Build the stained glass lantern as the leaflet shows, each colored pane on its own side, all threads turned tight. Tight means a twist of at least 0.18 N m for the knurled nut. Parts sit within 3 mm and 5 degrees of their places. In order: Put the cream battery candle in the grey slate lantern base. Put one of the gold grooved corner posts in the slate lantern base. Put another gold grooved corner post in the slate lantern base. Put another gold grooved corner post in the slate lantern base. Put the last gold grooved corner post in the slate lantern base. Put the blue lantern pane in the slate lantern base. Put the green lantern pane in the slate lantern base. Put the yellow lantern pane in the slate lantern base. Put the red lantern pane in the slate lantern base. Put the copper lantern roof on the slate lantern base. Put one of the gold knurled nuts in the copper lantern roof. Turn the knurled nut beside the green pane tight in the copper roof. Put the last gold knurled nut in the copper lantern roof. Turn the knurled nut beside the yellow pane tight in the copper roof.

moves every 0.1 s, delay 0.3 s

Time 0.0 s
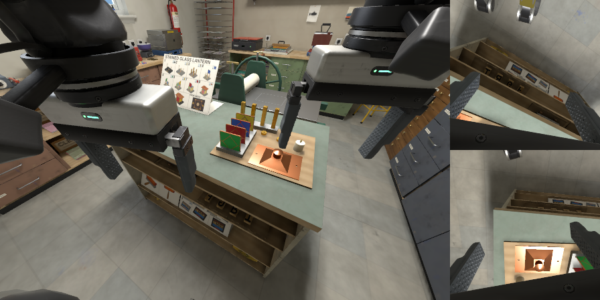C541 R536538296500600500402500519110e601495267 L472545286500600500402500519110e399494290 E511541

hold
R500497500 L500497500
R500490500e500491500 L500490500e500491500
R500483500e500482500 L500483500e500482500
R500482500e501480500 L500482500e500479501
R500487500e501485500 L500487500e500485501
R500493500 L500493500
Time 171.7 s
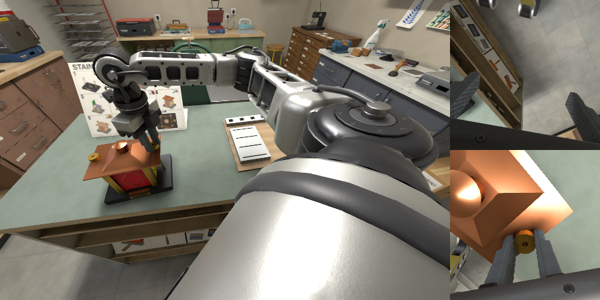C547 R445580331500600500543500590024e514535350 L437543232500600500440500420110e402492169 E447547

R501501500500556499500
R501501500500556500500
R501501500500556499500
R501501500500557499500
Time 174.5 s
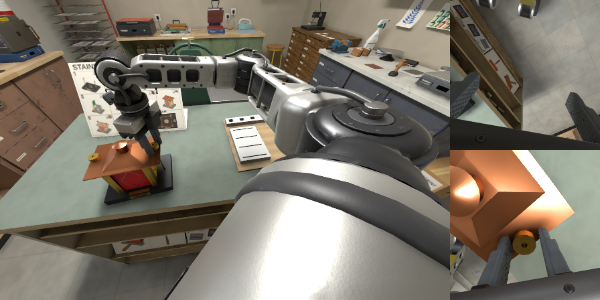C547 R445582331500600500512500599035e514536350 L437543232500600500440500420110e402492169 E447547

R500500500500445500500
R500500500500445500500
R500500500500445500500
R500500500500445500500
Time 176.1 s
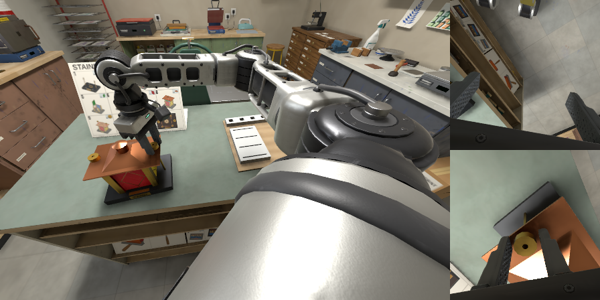C547 R445581331500600500488500401035e514534350 L437543232500600500440500420110e402492169 E447547

R500500500500501499465
hold
R500500500500500500500
hold
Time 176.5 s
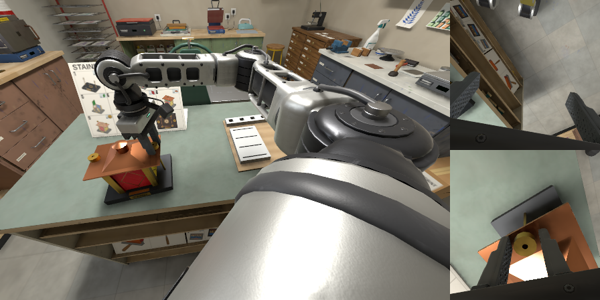C547 R445581331500600500497500400031e514534350 L437543232500600500440500420110e402492169 E447547

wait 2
R500500500500516500500
R500500500500534500500
R500500500500546500500
R500500500500553500500e500499500
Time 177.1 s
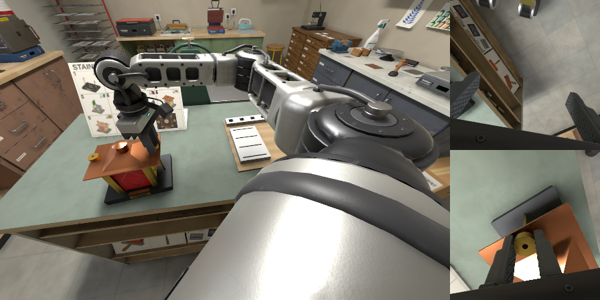C547 R445581331500600500494500400024e514534350 L437543232500600500440500420110e402492169 E447547

R500500500500556500500
R500500501500556500500
R500500501501557500500
R500500501501557500500
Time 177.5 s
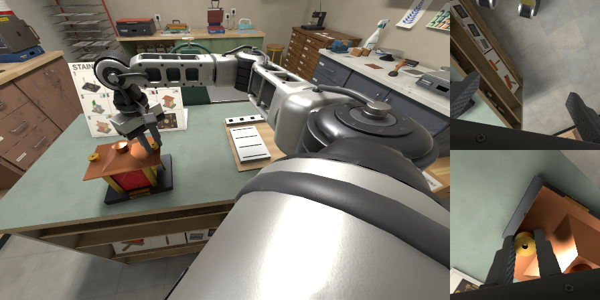C547 R445582331500600500439500421024e514534350 L437543232500600500440500420110e402492169 E447547

R500500501500557500500
R501500501500557500500e500499500
R501500501501556500500
R501500501501556500500
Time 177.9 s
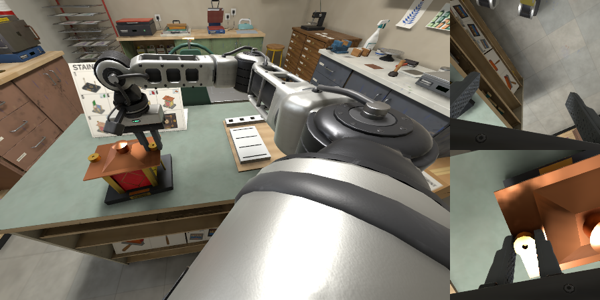C547 R445582331500600500400500492024e514535350 L437543232500600500440500420110e402492169 E447547

R501500501500557500500
R501500501500557499500
R502500501501557499500e499497500
R502500500501557500500
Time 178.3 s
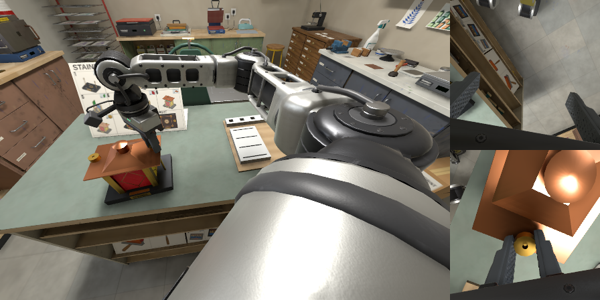C547 R445582331500600500427500569024e514535350 L437543232500600500440500420110e402492169 E447547

R502500500500556499500
R502500500500556499500
R502500500500557499500
R502500500500557499500
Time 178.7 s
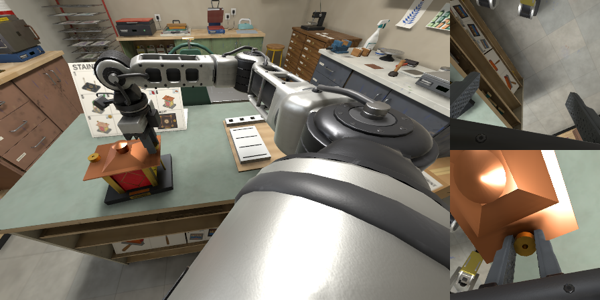C547 R445582331499600500513500599024e514535350 L437543232500600500440500420110e402492168 E447547

R502500499500556499500
R502500499500556499500
R501499499500557499500
R501499499500557499500
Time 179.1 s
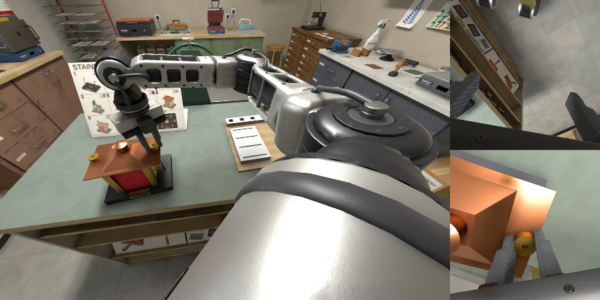C547 R445582331499600500582501557024e514536350 L437543232500600500440500420110e402492169 E447547

R501499499500556499500e499498500
R501499499500554499500
R501499499500544500500
R500499499500531500511
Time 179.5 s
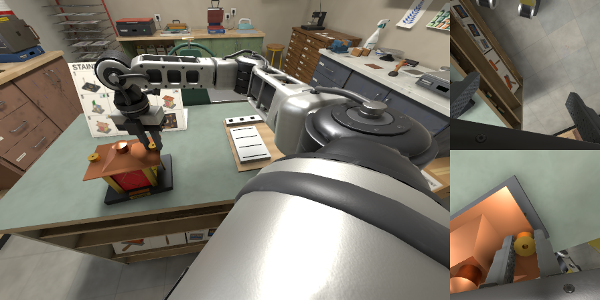C547 R445582331499600500599501487024e514537350 L437543232500600500440500420110e402492168 E447547

R500499499500516499500
hold
R500499499500501500500
hold
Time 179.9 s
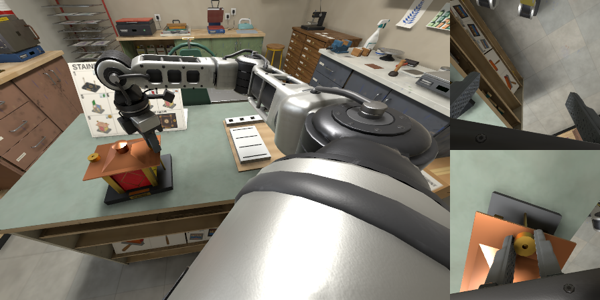C547 R445582331500600500571500430024e514536350 L437543232500600500440500420110e402492168 E447547

hold
R500501501500497500500
R500501501500483500500
R500500500499468500500
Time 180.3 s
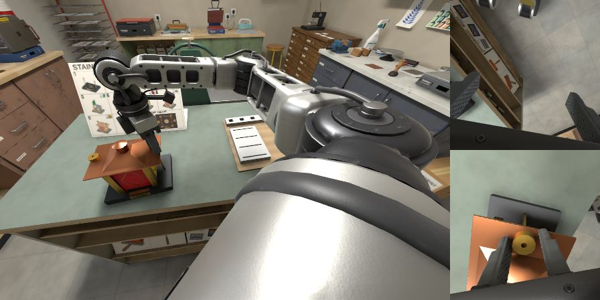C547 R445581331500600500568500426035e514536350 L437543232500600500440500420110e402492169 E447547

R500500500499455500500
R500500500500447500500
R500500500500444500500
R500500500500444500500
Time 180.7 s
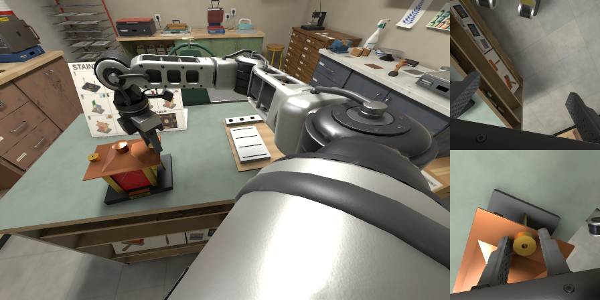C547 R445582331500600500588500452035e514536350 L437543232500600500440500420110e402492169 E447547

R500500500500444500500
R500500500500443500500e499496500
R500500500500443500500
R500500500500444500500
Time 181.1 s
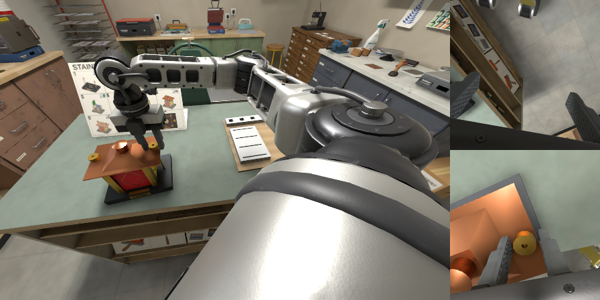C547 R445582331500600500595500531035e514536350 L437543232500600500440500420110e402492169 E447547

R501500500500444500500
R500500500500443500500
R500500500499443500500
R500500500499444500500
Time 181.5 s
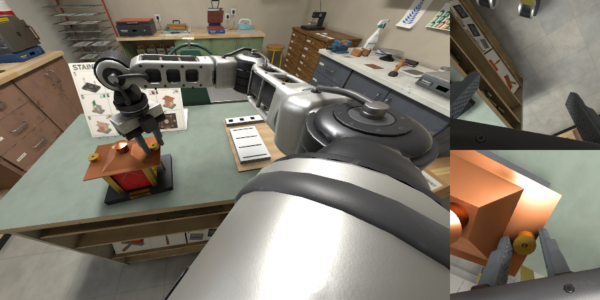C547 R445582331500600500550500587035e514535350 L437543232500600500440500420110e402492169 E447547

R500500500500444500500
R500500500500443500500
R500500500500443500500
R500500500500444500500e502495501
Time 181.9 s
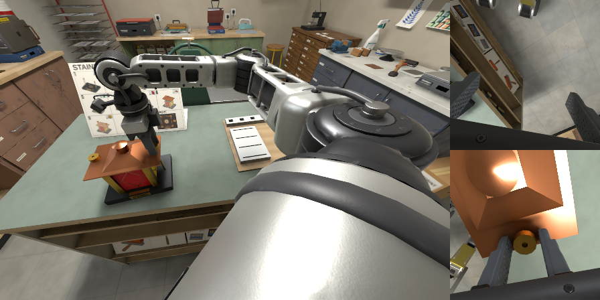C547 R445582331500600500469500595035e514535350 L437543232500600500440500420110e402492169 E447547

R500500500500444500500
R500499500499443500500
R500500500499443500500
R500500500500444500500
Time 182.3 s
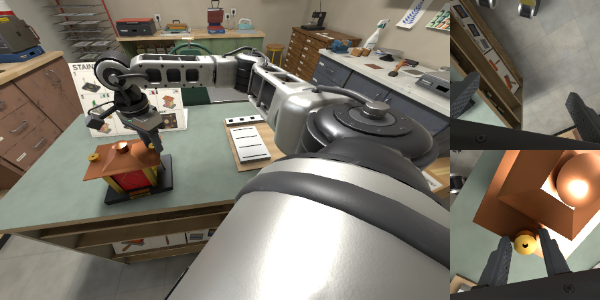C547 R445582331500600500409500541035e514534350 L437543232500600500440500420110e402492169 E447547

R500500500500444500500
R500500500500443500500
R500500500500443500500
R500500500500446500500
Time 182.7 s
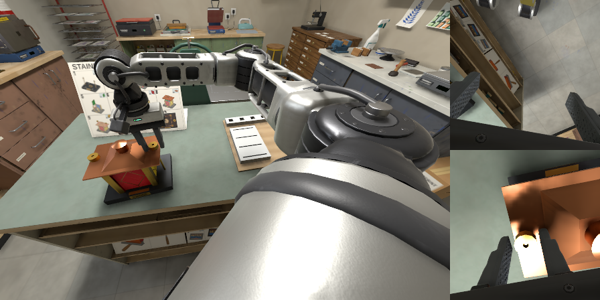C547 R445581331500600500413500450035e514534350 L437542232500600500440500420110e402492168 E447547

R500500500500456500500
R500500500500469500500
R500500500500484500500
hold
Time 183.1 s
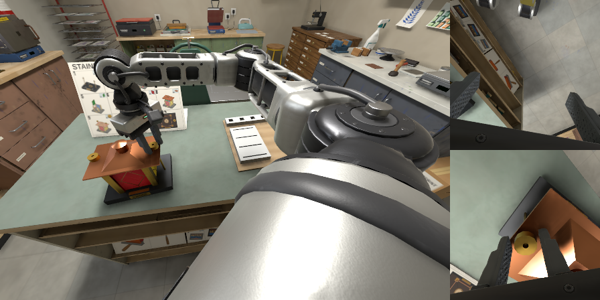C547 R445581331500600500476500403035e514534350 L437542232500600500440500420110e402492169 E447547

hold
R500500500500500500465
hold
hold
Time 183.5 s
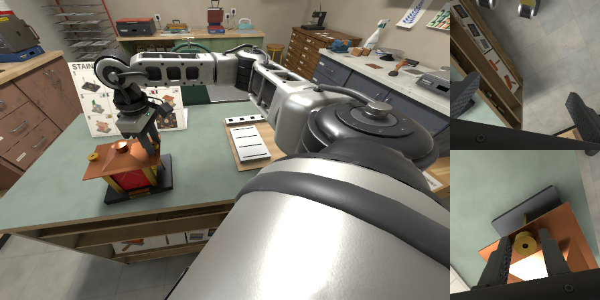C547 R445581331500600500496500400035e514534350 L437542232500600500440500420110e402492169 E447547

hold
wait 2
R500500500500516500500
R500500500500534500500e500498500
R500500500500546500500
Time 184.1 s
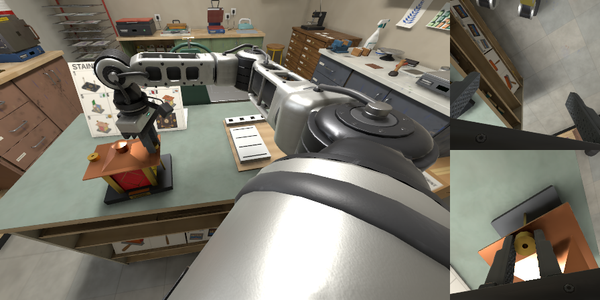C547 R445581331500600500496500400024e514534350 L437542232500600500440500420110e402492169 E447547

R500500500500553500500
R500500500500556500500
R500500501500557500500
R500500501500557500500
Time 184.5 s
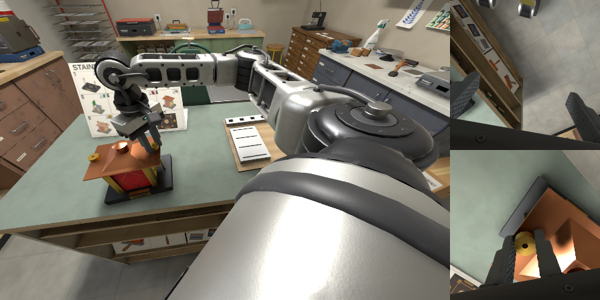C547 R445582331500600500447500415024e514534350 L437543232500600500440500420110e402492169 E447547

R500500501500557500500e499497500
R500500501500557500500
R501500501500557500500
R501500501500556500500
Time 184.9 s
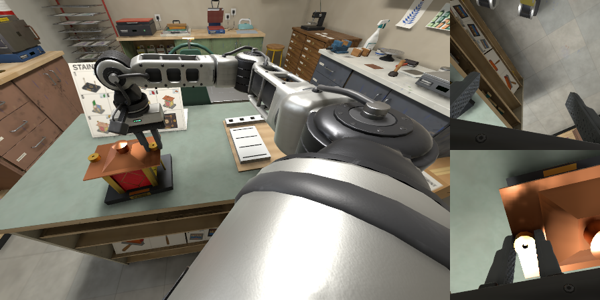C547 R445582331500600500402500482024e514535350 L437543232500600500440500420110e402492169 E447547

R501500501500556499500
R501500501500557499500
R501500501500557500500
R502500501500557500500
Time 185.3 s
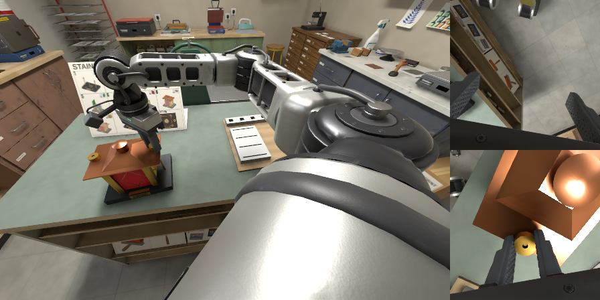C547 R445581331500600500427500569024e514534350 L437543232500600500440500420110e402492169 E447547

R502500500500557499500
R502500500500557499500
R502500500500556499500
R502500500500556499500e500499500
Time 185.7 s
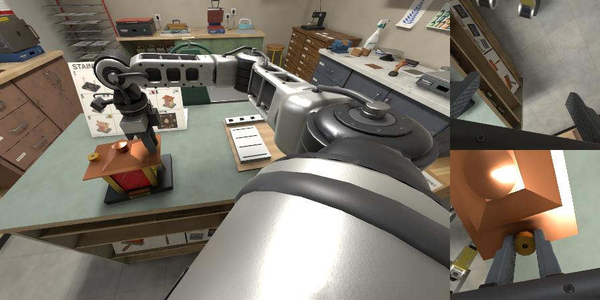C547 R445581331500600500503500600024e514535350 L437543232500600500440500420110e402492169 E447547

R502500500500557500500
R502500499500557500500
R501500499500557499500
R501500499500556500500
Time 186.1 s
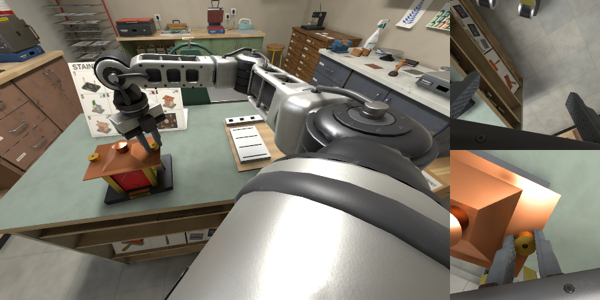C547 R445582331499600500569500573024e514536350 L437543232500600500440500420110e402492169 E447547

R501500499500556500500
R501500499500557500500e499497500
R501500499500555500500
R500499499500544500500
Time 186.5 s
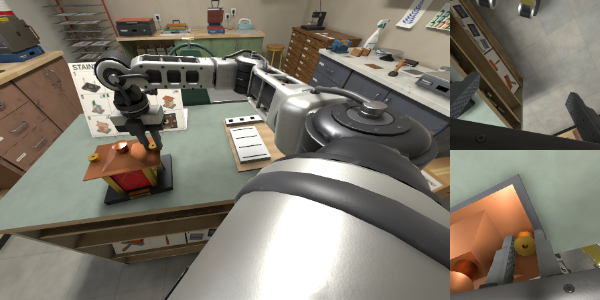C547 R445582331500600500600500498024e514536350 L437543232500600500440500420110e402492168 E447547

R500499499500530500511
R500499499500516500500
hold
hold
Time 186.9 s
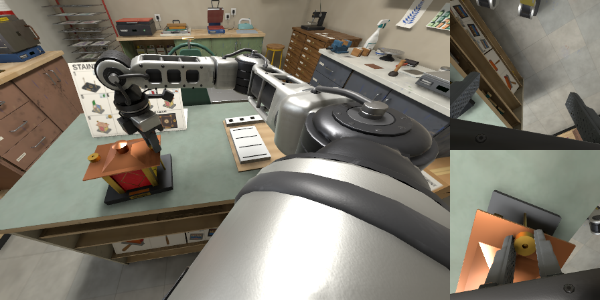C547 R445582331500600500574500433024e514536350 L437543232500600500440500420110e402492168 E447547

R500501501500497500500
R500501500500484500500
R500500500500468500500
R500500500500455500500
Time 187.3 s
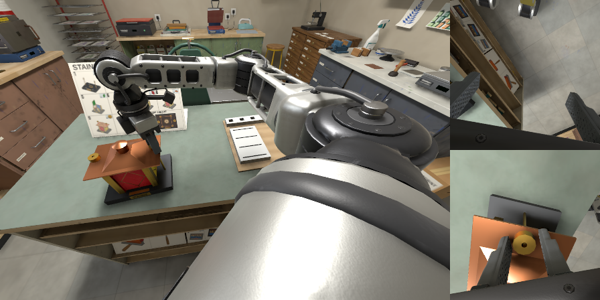C547 R445581331500600500568500427035e514536350 L437543232500600500440500420110e402492169 E447547

R500500500500447500500
R500500500500444500500
R500499500500443500500
R500500500500444500500
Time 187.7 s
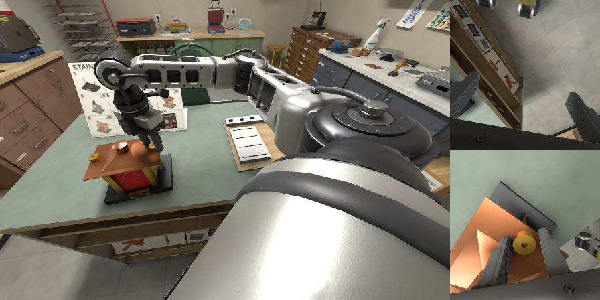C547 R445582331500600500598500480035e514536350 L437543232500600500440500420110e402492169 E447547

R500500500500444500500
R500500500500443500500
R500500500500443500500
R500500500500444500500
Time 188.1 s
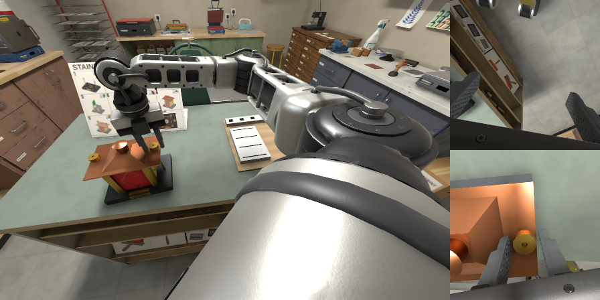C547 R445582331500600500581500559035e514536350 L437543232500600500440500420110e402492169 E447547

R500500500500444500500
R500500500500443500500e499496500
R500500500500443500500
R500500501500444500500
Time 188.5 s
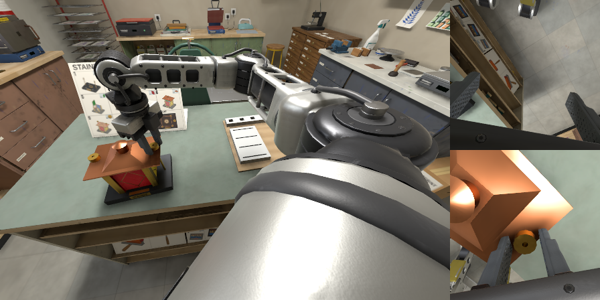C547 R445582331500600500511500599035e514536350 L437543232500600500440500420110e402492169 E447547

R500500500500444500500
R500500500500443499500
R500500500500443499500
R500500500499444500500
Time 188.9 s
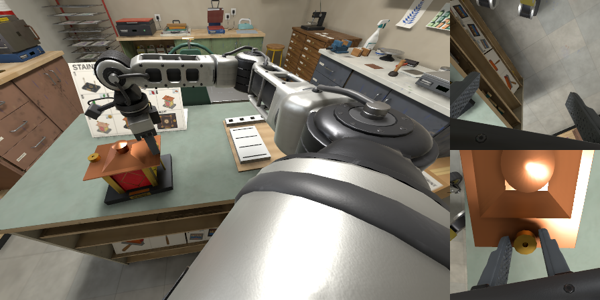C547 R445582331500600500434499575035e514535350 L437543232500600500440500420110e402492169 E447547

R500500500499444500500
R500500500500443500500
R500500500500443500500
R500500500500443500500e500497500
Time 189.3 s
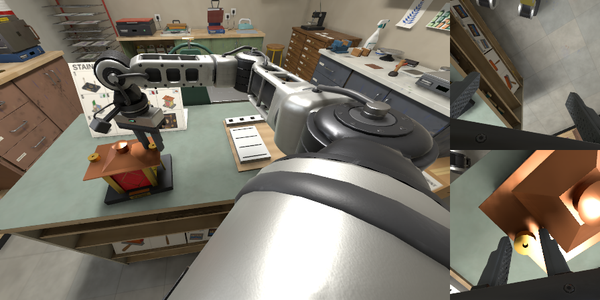C547 R445582331500600500401500511035e514535350 L437543232500600500440500420110e402492169 E447547

R500500500500444500500
R500500500500444500500
R500500500500446500500
R500500500500456500500
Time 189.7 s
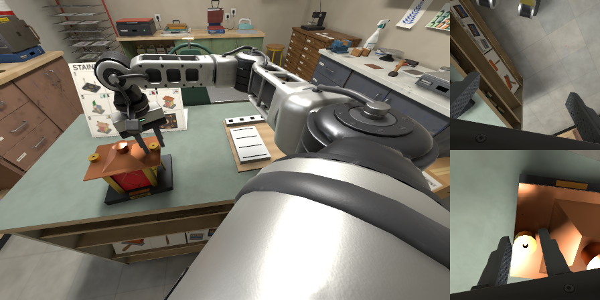C547 R445582331500600500425500433035e514535350 L437543232500600500440500420110e402493169 E447547

R500500500500469500500
R500500500500484500500
hold
hold
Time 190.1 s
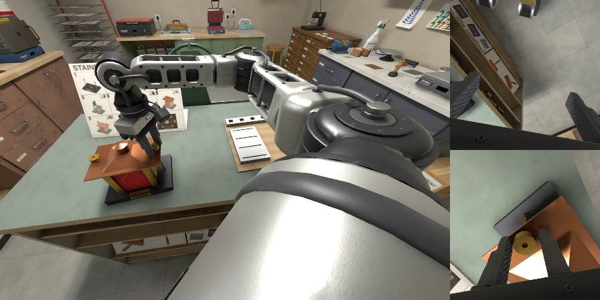C547 R445582331500600500487500401035e514535350 L437544232500600500440500420110e402492169 E447547

R500500500500500500465
hold
hold
hold
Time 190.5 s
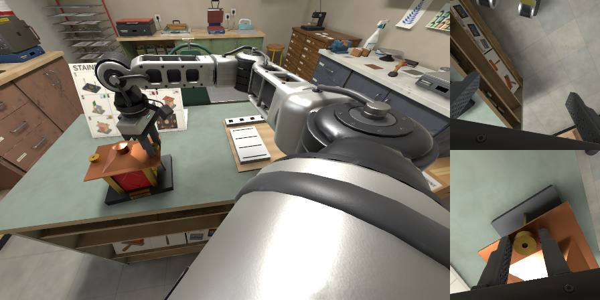C547 R445582331500600500495500400035e514535350 L437544232500600500440500420110e402492169 E447547

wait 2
R500500500500516500500
R500500500500534500500
R500500500500546500500
R500500500500552500500e499499500
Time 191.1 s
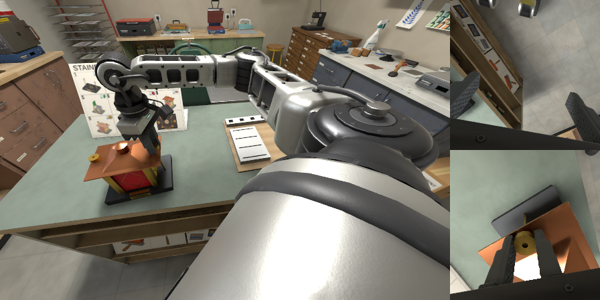C547 R445582331500600500487500401025e514535350 L437544232500600500440500420110e402492169 E447547

R500500500500556500500
R500500500500557500500
R500500500500557500500
R500500501500557500500
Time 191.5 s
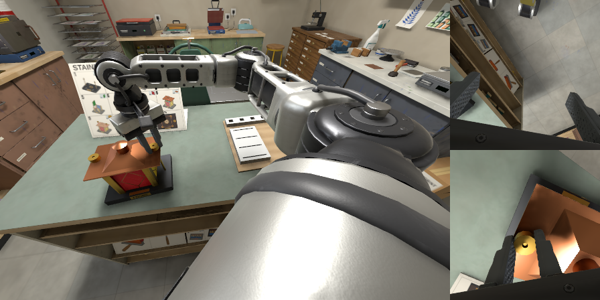C547 R445582331500600500423500436025e514534350 L437543232500600500440500420110e402492169 E447547

R501500501500556500500e500499500
R501500500500556500500
R501500500500557500500
R501500500500557500500
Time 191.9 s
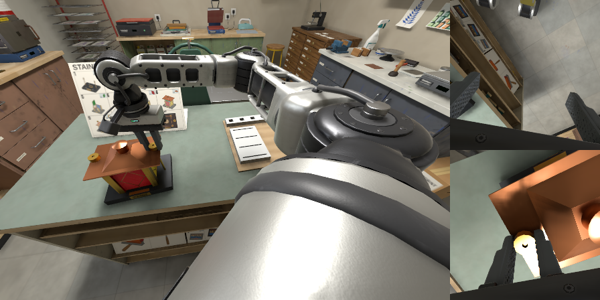C547 R445582331500600500401500514024e514534350 L437543232500600500440500420110e402492169 E447547

R501500500500556500500
R501499500500556500500
R501499500500557499500e499497500
R501499500500557499500
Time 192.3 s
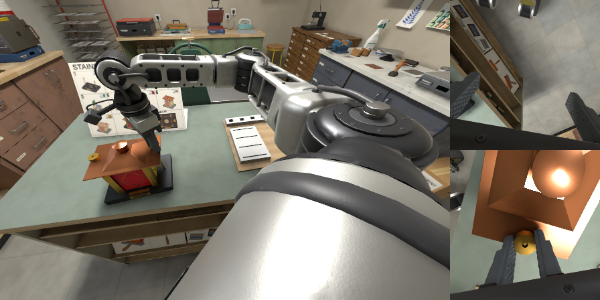C547 R445582331500600500435500576024e514535350 L437543232500600500440500420110e402492169 E447547

R501499500500557500500
R501499500501557500500
R501499500501556500500
R501499500500556499500
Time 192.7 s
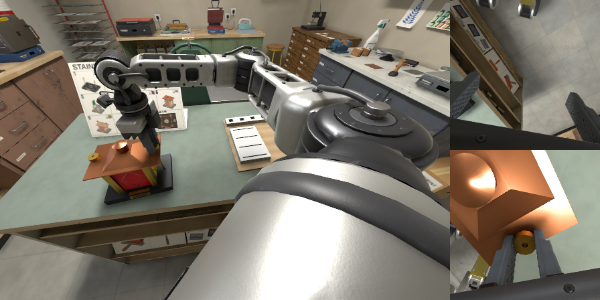C547 R445582331500600500524500597024e514535350 L437543232500600500440500420110e402492169 E447547

R501499500500557499500
R501499500500557499500
R501499500500556499500
R501499500500556499500
